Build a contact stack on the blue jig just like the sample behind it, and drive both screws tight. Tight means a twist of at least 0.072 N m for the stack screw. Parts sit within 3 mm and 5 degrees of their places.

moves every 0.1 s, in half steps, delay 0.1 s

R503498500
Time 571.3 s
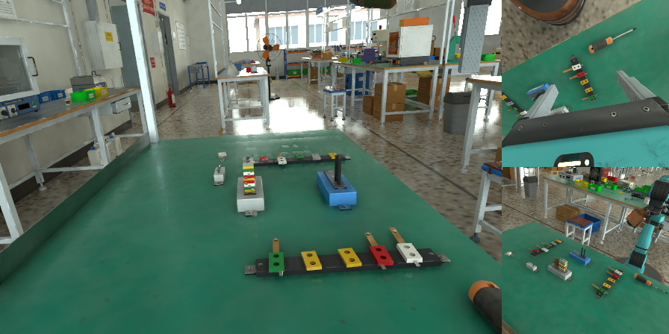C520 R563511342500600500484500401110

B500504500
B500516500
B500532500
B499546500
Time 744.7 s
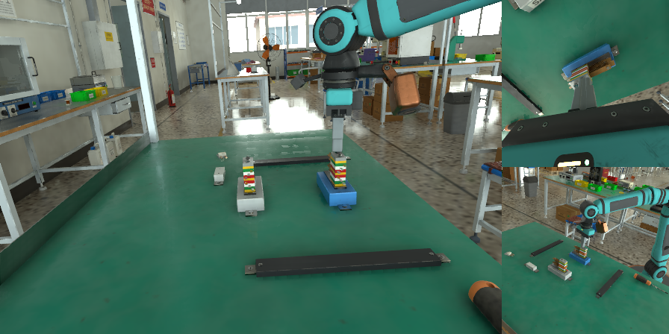C520 R541553419499600500527500596000

hold
hold
R503498498
R503494498502492499500
R503492498502454499500
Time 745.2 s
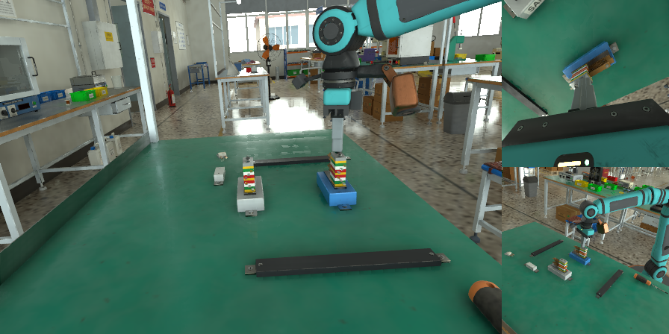C520 R541553419500600500531500595000

R502492499500408500500
R502494499500376500500
R502496499500362500500
R502498499500358500500
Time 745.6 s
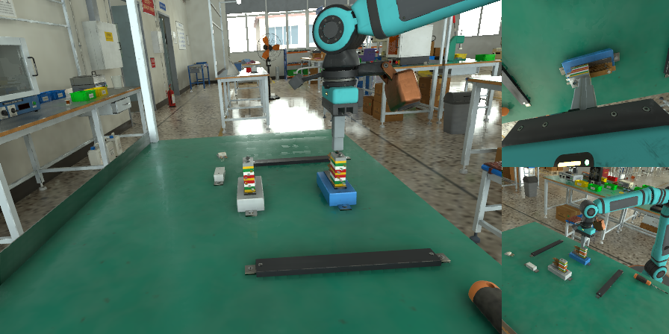C520 R541552419500600500491500600000

R500498497500358500500
R502498499501358502500
R502496499501358502500
R503496498501358502500
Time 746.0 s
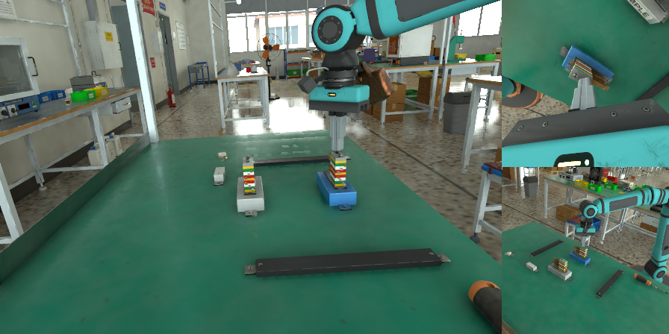C520 R541552419500600499420501560000

R502496496500358500500
R500498497500358500500
R502498499501358502500
R502498499501358502500
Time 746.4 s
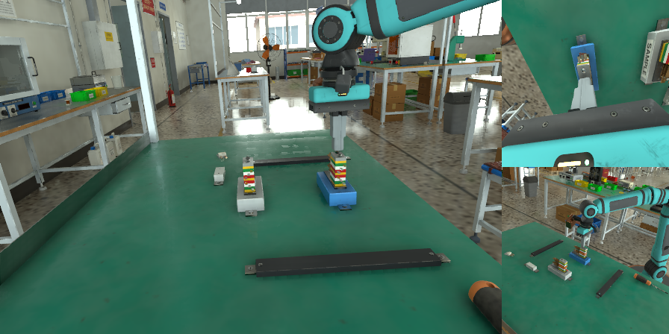C520 R541552419500600499402500481000

R503496498501358502500
R502496496500358500500
R502496499500358500500
R502498499500358500500
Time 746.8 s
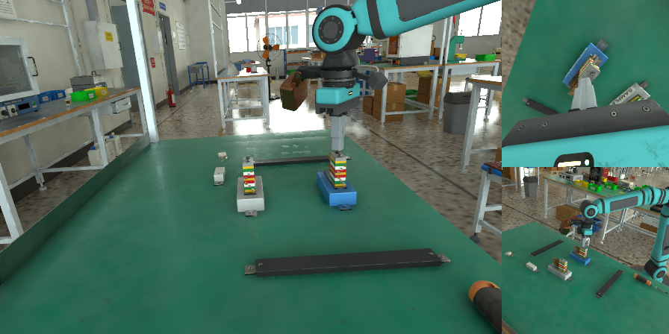C520 R541552419500600500448500415000

R502498499498358501500
R502498499498358501500
R502496499500358500500
R502496499500358500500
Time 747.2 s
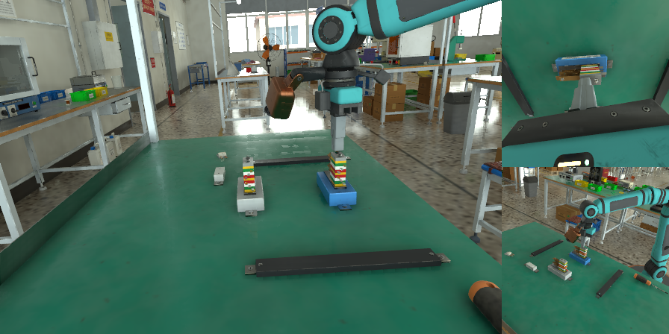C520 R541552419500600500528500404000

R500496497500358500500
R500498497500358500500
R500498497500358500500
R503498498500358500500
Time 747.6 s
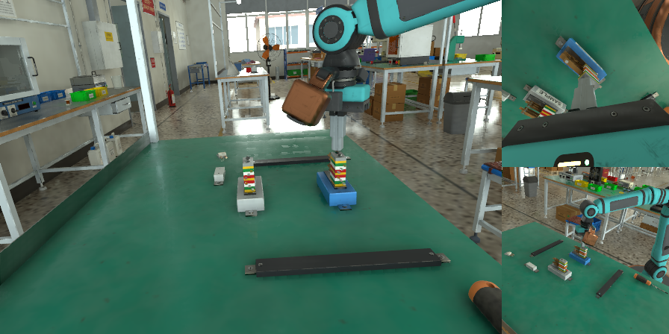C520 R541552419500600500590500456000

R503496498499358498500
R502498499499360498500
R502502499500392500500
R502508499500438500500
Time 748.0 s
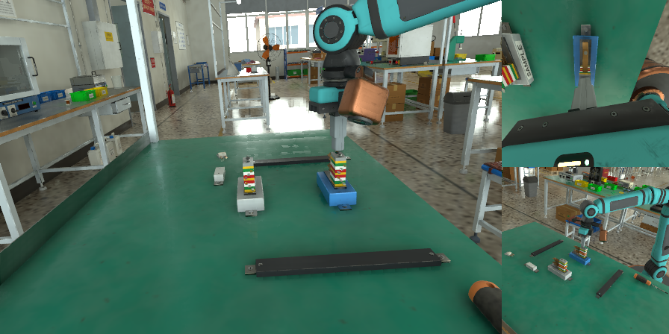C520 R541552419500600500589500546000

R502508499500510500500
R500504497502574499500
R500504497500618500500
R500504497500638500500
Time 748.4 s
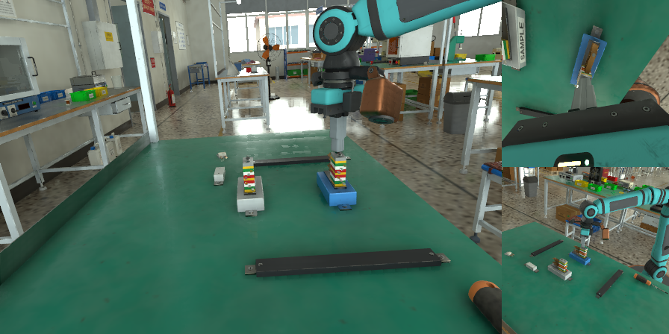C520 R541553419500600500588500548000

R500504497500644500500
R502504499500646500500
R502506499500644500500
R500506500501644502500
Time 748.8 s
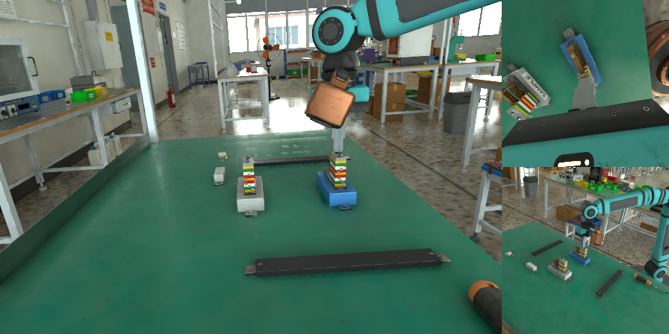C520 R541553419501600500595500470000

R500506500501644502500
R500504500501646502500
R500504500501646502500
R501504502501646502500
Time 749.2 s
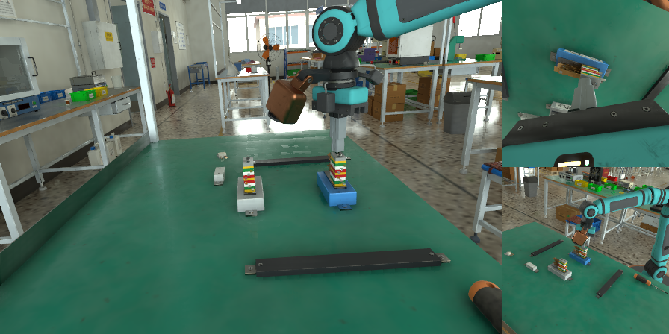C520 R541553419500600499532499405000

R501506502502644499500
R503506500502644499500
R503504500502644499500
R503504500503644500500
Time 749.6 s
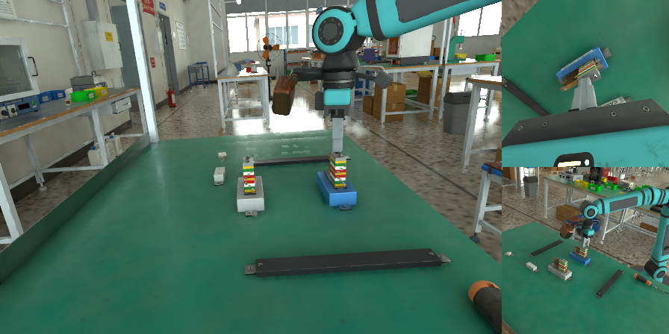C520 R541553419500600499461499408000

R503506500502644499500
R503504500502644499500
R503504500500646497500
R504504499500646497500
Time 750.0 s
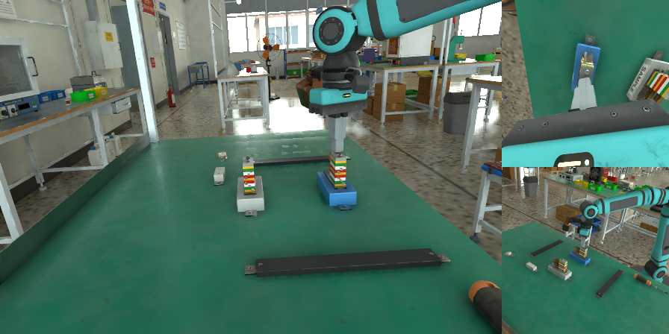C520 R541553419499600500403499477000

R504504499500646497500
R504504499502644499500
R504504499502644499500
R504504499499644498500
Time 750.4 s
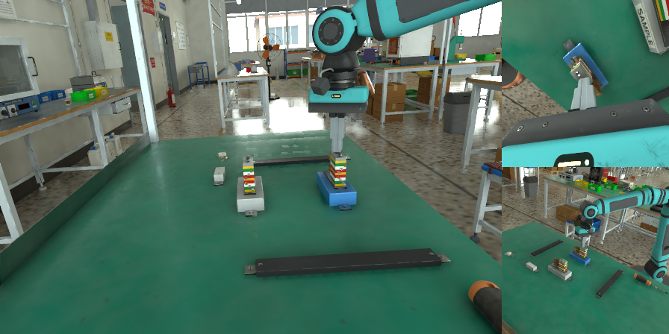C520 R541553419499600500412499548000

R504506499499644498500
R504506499499644498500
R503506498499644498500
R503506498499624498500
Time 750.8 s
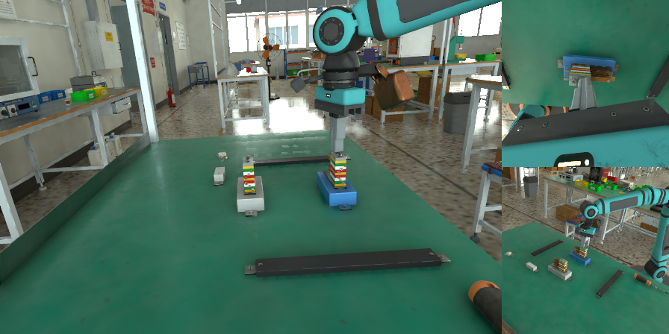C520 R541553419499600500476499597000

R503504498499580498500
R503504498499538498500
hold
hold
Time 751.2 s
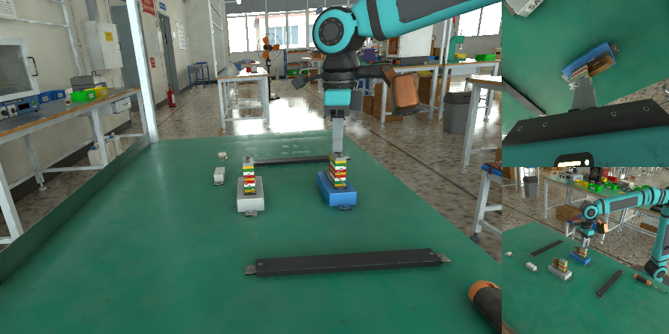C520 R541553419500600500530500595000

hold
R503500498
R503494498500492500500
R503492498500454500500
R503492498500410500500
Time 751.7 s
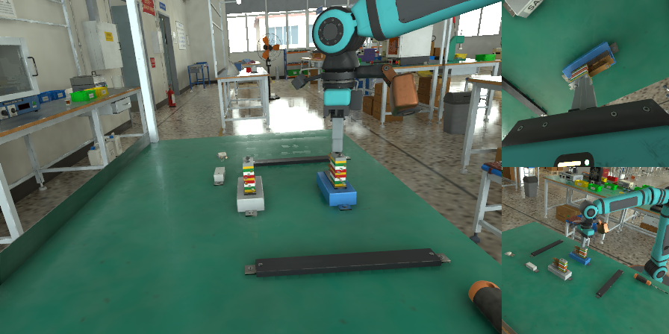C520 R541553419500600500528500596000

R502494499500376500500
R500498497500362500500
R500498497500358500500
R500498497501358502500
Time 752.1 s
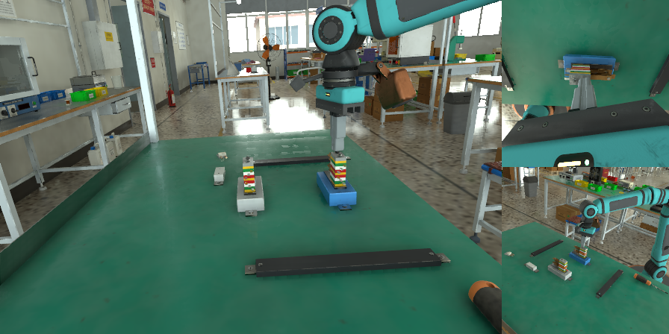C520 R541552419500600499461501592000

R502496499501358502500
R502496499501358502500
R503496498501358502500
R502498499501358502500
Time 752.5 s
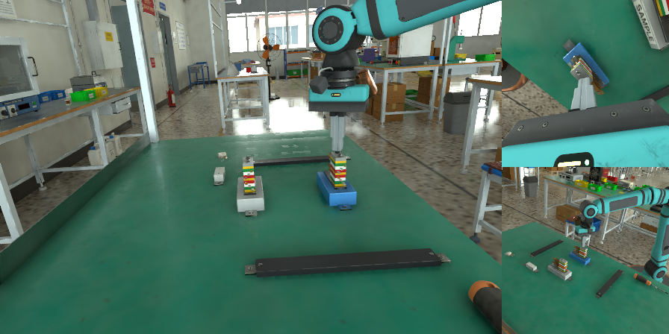C520 R541552419500600499403500523000

R502498499501358502500
R502498499501358502500
R502496496500358500500
R502496496500358500500
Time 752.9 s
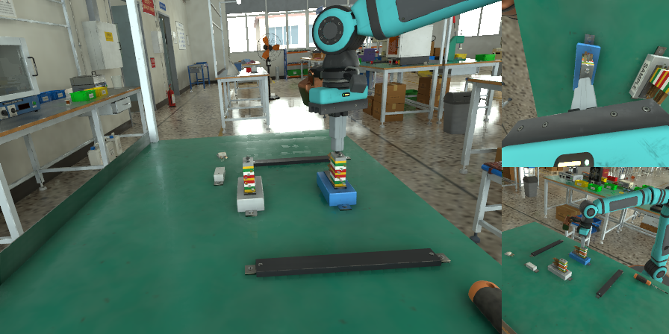C520 R541553419500600500412500452000

R500496497500358500500
R502498499501358502500
R502498499501358502500
R503498498500358500500
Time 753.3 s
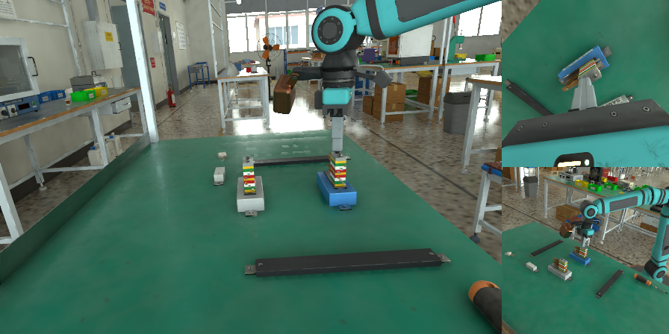C520 R541552419500600500477500403000

R502496499500358500500
R502496499500358500500
R502496499498358501500
R502496499500358500500
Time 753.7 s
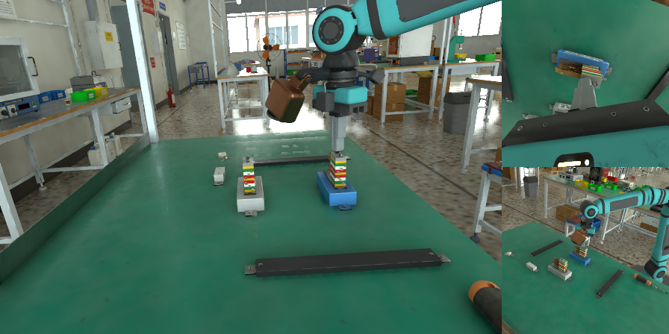C520 R541552419500600501556501417000

R502498499499358498500
R500498497500358500500
R500498497499358498500
R500498497500360500500
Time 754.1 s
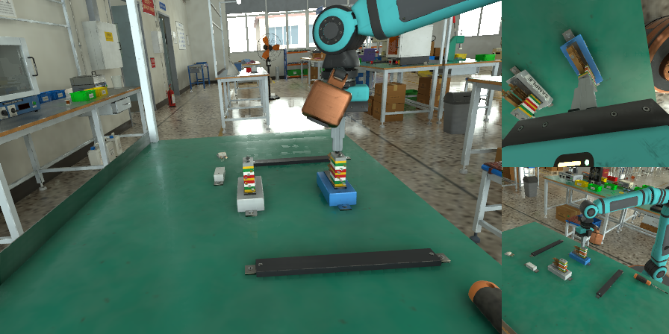C520 R541552419500600500599500486000

R502498499500360500500
R502502499500392500500
R503506498
R503508498502508499500
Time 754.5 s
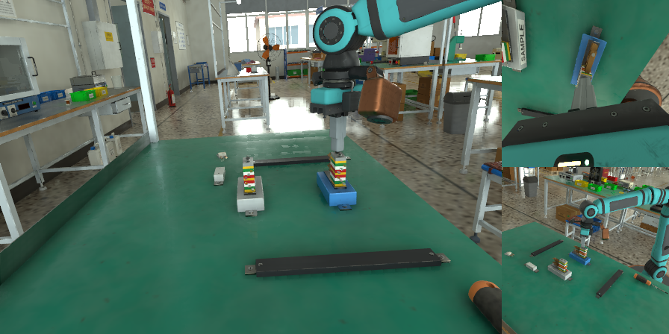C520 R541553419499600500582501557000

R502506496500572500500
R502506496500618500500
R500506497500638500500
R502506499499644498500
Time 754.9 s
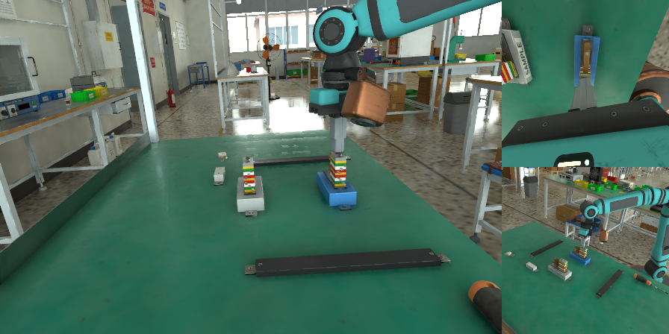C520 R541553419500600500599500511000

R502506499500646500500
R502506499498646501500
R502506499501646502500
R500506500501644502500
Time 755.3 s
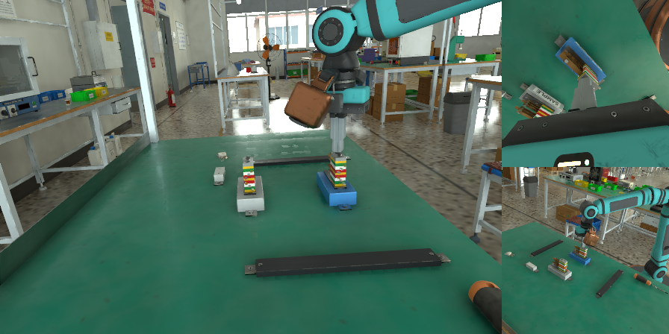C520 R541553419500600500581500442000

R500506500500644500500
R500506500500644500500
R500506500501644502500
R501506502503644500500
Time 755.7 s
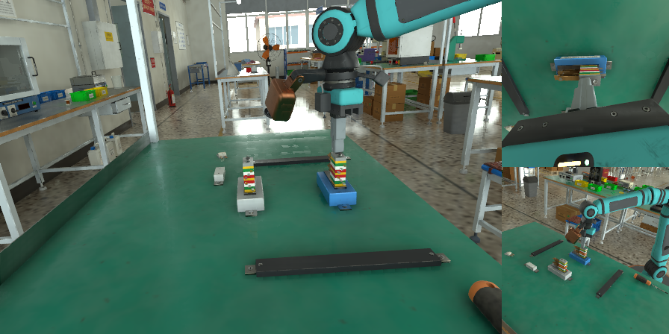C520 R541553419500600499502499400000

R501506502503644500500
R503506500502646499500
R503506500502646499500
R503506500502646499500
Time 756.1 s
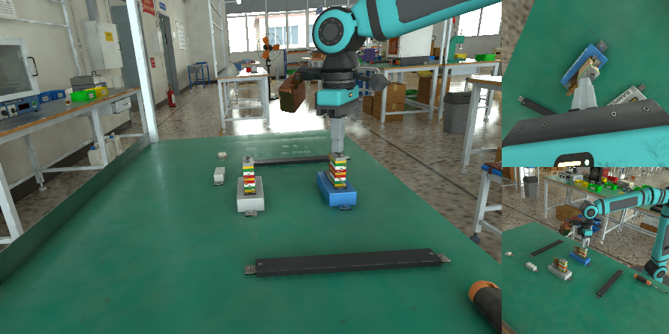C520 R541553419500600499435499424000

R503506500502644499500
R503506500502644499500
R503506500502644499500
R504506499500644497500
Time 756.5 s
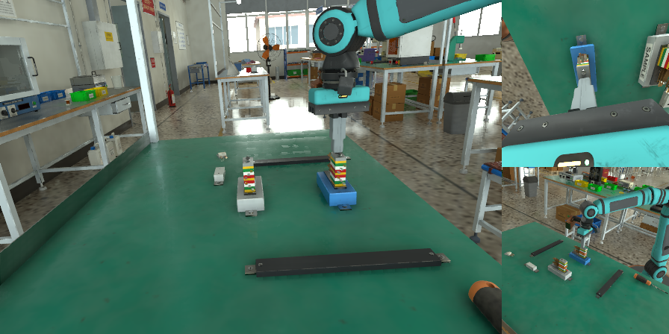C520 R541553419499600500400499498000

R504506499499644498500
R504506499499644498500
R504506499499646498500
R504506499500646497500
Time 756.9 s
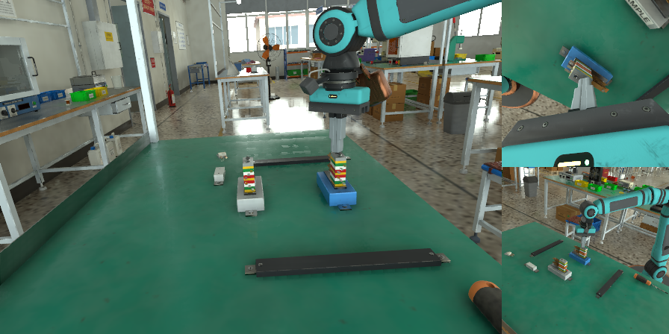C520 R541553419499600500439499579000

R504506499500646497500
R504506499499644498500
R503506498499622498500
R503506498499580498500
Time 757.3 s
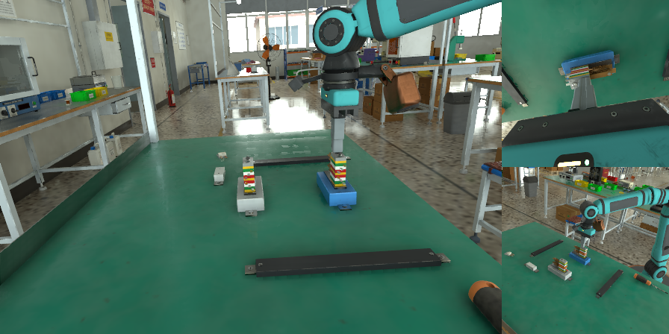C520 R541553419499600500507500600000

hold
hold
hold
hold
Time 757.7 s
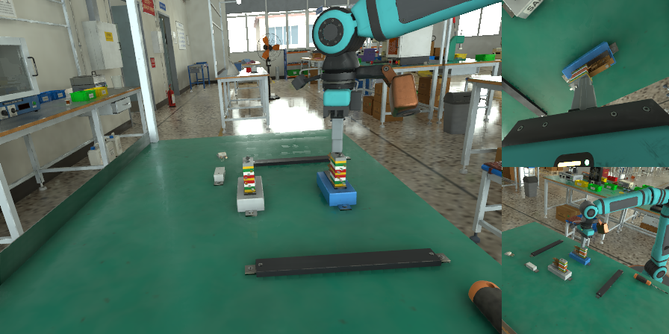C520 R541553419500600500531500595000

R503500498
R503494498500492500500
R503492498500454500500
R503492498500410500500
R502494499500376500500
R502496499500362500500
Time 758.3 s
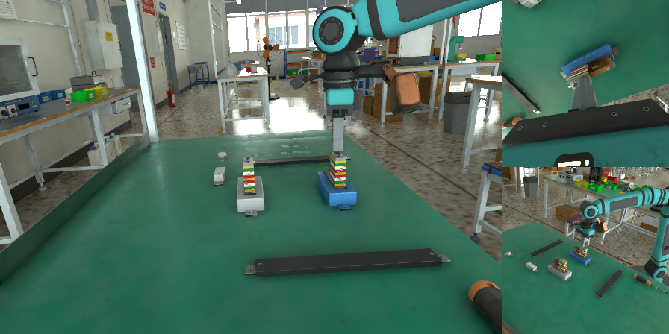C520 R541553419500600500510500600000

R500498497500358500500
R502498496500358500500
R500498497501358502500
R502496499501358502500
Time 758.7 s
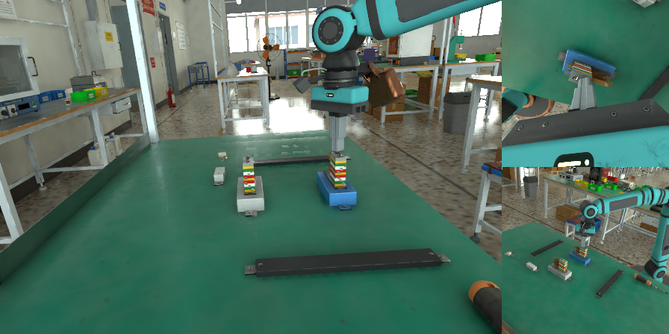C520 R541553419500600499434501575000

R502496499501358502500
R503496498501358502500
R503498498501358502500
R502498499501358502500
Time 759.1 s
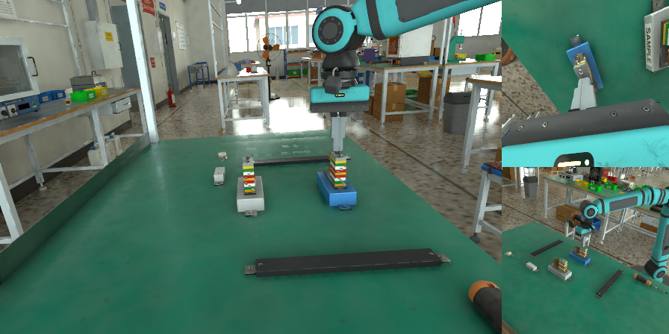C520 R541553419500600500400500492000

R502498499500358500500
R500496497500358500500
R500496497500358500500
R502496499501358502500
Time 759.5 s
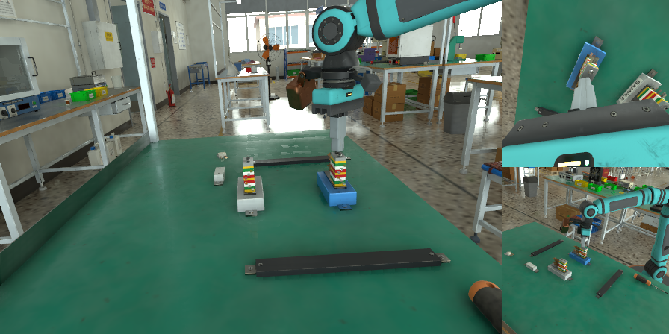C520 R541553419500600500431500427000

R502498499501358502500
R503498498500358500500
R503498498500358500500
R502496499500358500500
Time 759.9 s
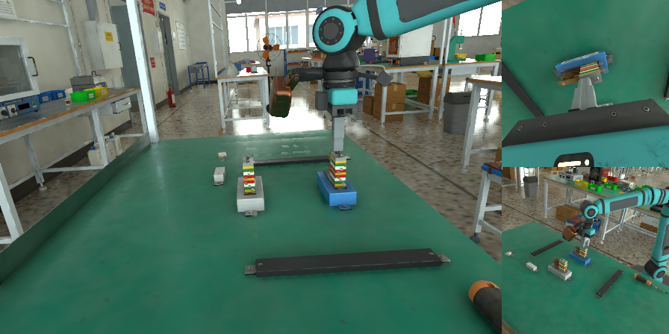C520 R541553419500600501508501400000

R502496499500358500500
R500496497500358500500
R500498497499358498500
R500498497499358498500
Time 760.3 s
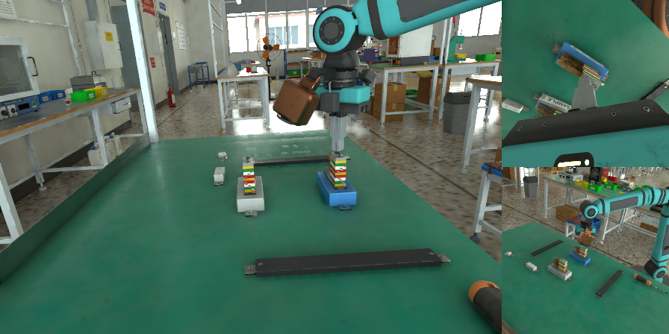C520 R541553419500600501579501439000

R502498499499358498500
R502498499500360500500
R502498499500360500500
R502502499500392500500
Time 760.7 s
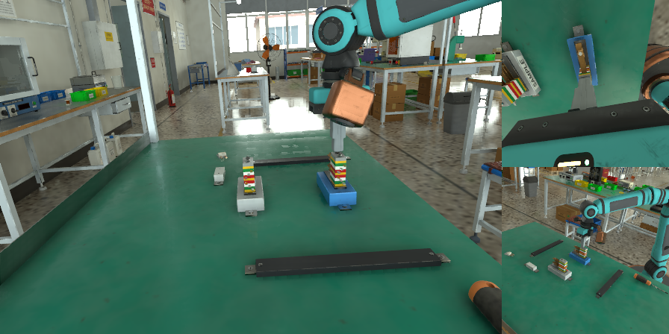C520 R541553419500600500599500517000

R502506499500436500500
R503510498
R502512496
R502514496500534500500
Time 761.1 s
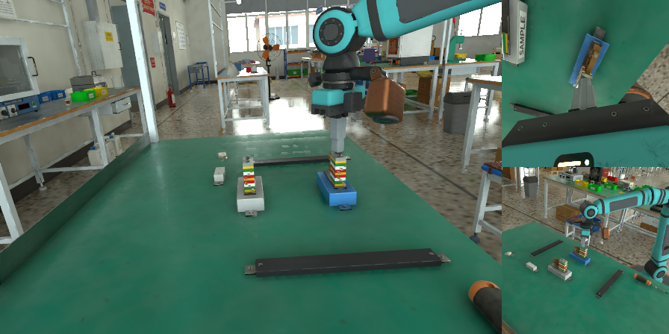C520 R541553419499600500579501561000

R502514496499580498500
R502514496499620498500
R502514499499638498500
R502514499500644500500
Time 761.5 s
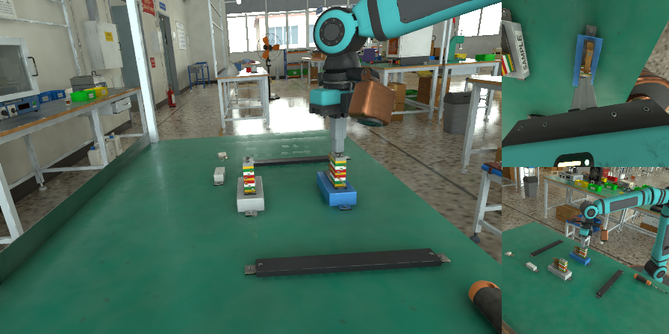C520 R541553419499600500595500531000

R502514499500644500500
R502514499500644500500
R502514499500644500500
R500514500500646500500
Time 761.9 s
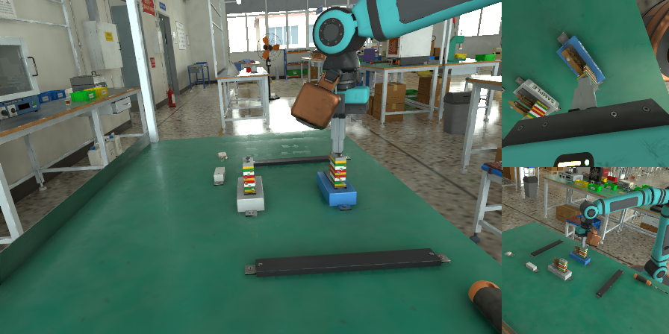C520 R541553419500600500587500451000

R500514500501646502500
R500514500501646502500
R500514500501644502500
R501514502500644500500
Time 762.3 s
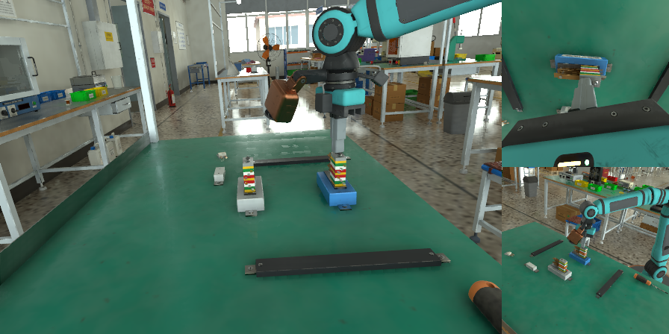C520 R541553419500600500512500401000

R501514502500644500500
R503514500502644499500
R503514500502644499500
R503514500502644499500
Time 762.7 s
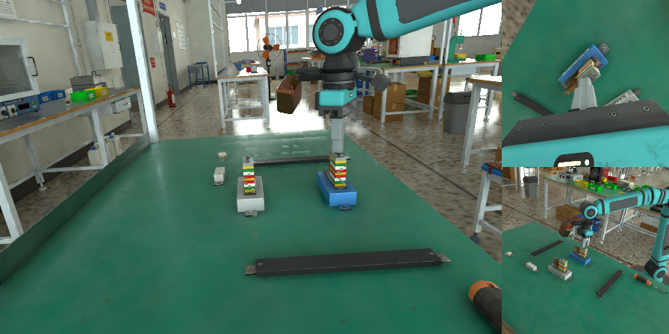C520 R541553419499600499443499418000

R503514500502646499500
R504514502500646497500
R504514502500646497500
R506514501499644498500
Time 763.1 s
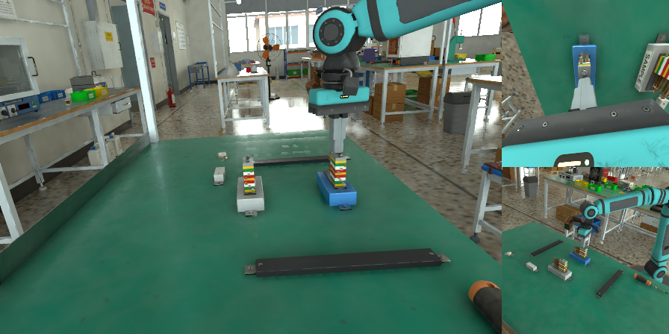C520 R541553419499600500401499487000

R504514499500644497500
R504514499500644497500
R504514499500644497500
R504514499499644498500
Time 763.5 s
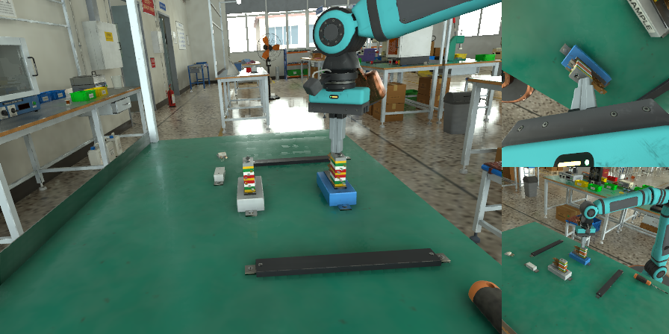C520 R541553419499600500424499565000

R504514499499646498500
R504514499499646498500
R504514499499624498500
R503514498499580498500
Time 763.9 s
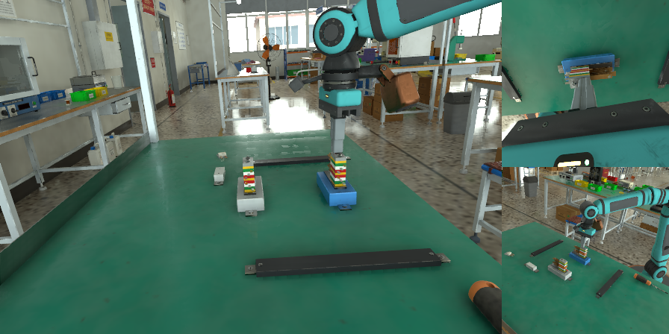C520 R541553419499600501497499600000

hold
hold
hold
hold
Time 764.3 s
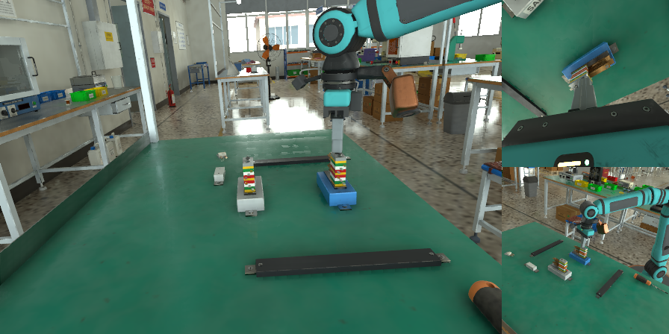C520 R541553419499600501531500595000

R503504498
R503496498499494498500
R503494498500458500500
R503494498500418500500
R503492498500386500500
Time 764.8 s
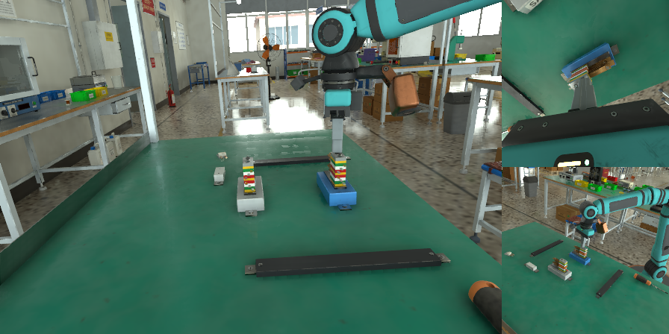C520 R541553419500600500512500599000

R503494498500376500500
R502496499500372500500
R500498497500372500500
R500498497501372502500
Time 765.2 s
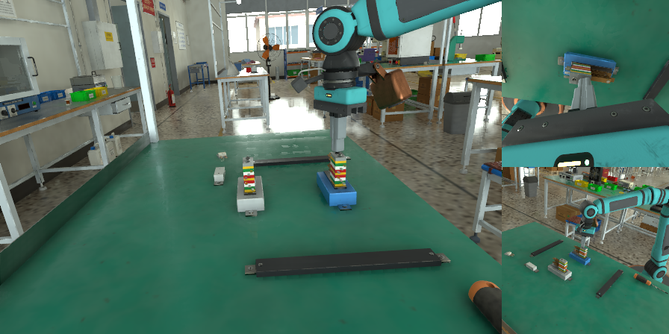C520 R541553419500600499450500587000

R500496497501372502500
R503496498501372502500
R503496498500370500500
R502498499500370500500
